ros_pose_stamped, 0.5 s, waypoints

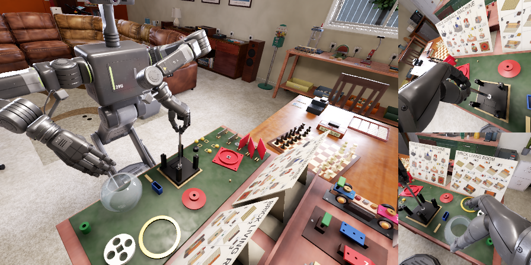R 412 -292 244, -5 54 -84, 100 8 0, 96, tips 15 -12 123, 21 106 124, 4 106 125, -13 107 122, -28 104 102. L 469 -10 246, 0 0 -100, -77 -64 0, 0, tips 16 -40 124, 24 -56 126, 6 -52 124, -10 -40 61, -21 -40 55. Base. Camera 918 -410 680, -53 61 -59, 72 69 7
right_pose: {position: {x: 0.4118, y: -0.2918, z: 0.2444}, orientation: {x: -0.649, y: -0.707, z: -0.191, w: 0.208}}
right_gripper: {position: 0.0960}
right_thumb: {thumb_x: 0.0150, thumb_y: -0.0121, thumb_z: 0.1231}
right_index: {index_x: 0.0211, index_y: 0.1057, index_z: 0.1242}
right_middle: {middle_x: 0.0040, middle_y: 0.1064, middle_z: 0.1253}
right_ring: {ring_x: -0.0125, ring_y: 0.1067, ring_z: 0.1216}
right_little: {little_x: -0.0282, little_y: 0.1044, little_z: 0.1022}
left_pose: {position: {x: 0.4693, y: -0.0099, z: 0.2456}, orientation: {x: -0.906, y: 0.423, z: 0.000, w: 0.001}}
left_gripper: {position: 0.0000}
left_thumb: {thumb_x: 0.0157, thumb_y: -0.0399, thumb_z: 0.1236}
left_index: {index_x: 0.0239, index_y: -0.0562, index_z: 0.1258}
left_middle: {middle_x: 0.0061, middle_y: -0.0517, middle_z: 0.1240}
left_ring: {ring_x: -0.0098, ring_y: -0.0403, ring_z: 0.0610}
left_little: {little_x: -0.0207, little_y: -0.0397, little_z: 0.0547}
base: {forward: 0.0000, left: 0.0000, turn_left: 0.000}

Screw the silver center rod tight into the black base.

right_pose: {position: {x: 0.4124, y: -0.2919, z: 0.2439}, orientation: {x: -0.649, y: -0.706, z: -0.190, w: 0.209}}
right_thumb: {thumb_x: 0.0149, thumb_y: -0.0120, thumb_z: 0.1231}
right_index: {index_x: 0.0211, index_y: 0.1056, index_z: 0.1243}
right_middle: {middle_x: 0.0039, middle_y: 0.1063, middle_z: 0.1253}
right_ring: {ring_x: -0.0126, ring_y: 0.1067, ring_z: 0.1216}
right_little: {little_x: -0.0282, little_y: 0.1043, little_z: 0.1022}
left_pose: {position: {x: 0.4696, y: -0.0082, z: 0.2453}, orientation: {x: -0.529, y: 0.848, z: 0.002, w: 0.002}}
left_gripper: {position: 0.0001}
left_thumb: {thumb_x: 0.0165, thumb_y: -0.0481, thumb_z: 0.1204}
left_index: {index_x: 0.0228, index_y: -0.0488, index_z: 0.1236}
left_middle: {middle_x: 0.0061, middle_y: -0.0487, middle_z: 0.1230}
left_ring: {ring_x: -0.0097, ring_y: -0.0411, ring_z: 0.0566}
left_little: {little_x: -0.0210, little_y: -0.0405, little_z: 0.0515}
base: {forward: 0.0000, left: -0.0001, turn_left: 0.000}
